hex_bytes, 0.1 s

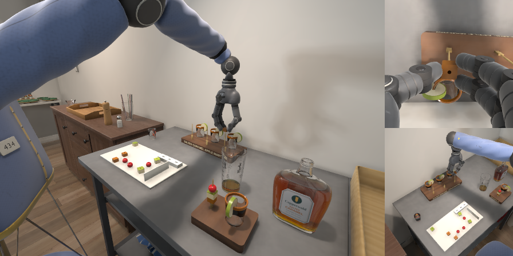R 156 250 765, 0 100 0, -71 0 70, 15, tips 0 -19 176, 15 18 178, -15 19 178. Base. Camera 401, 0 32 95, 100 -1 0

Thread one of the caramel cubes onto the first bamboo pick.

802809853800800800FEC800800800800800800800800800800800800
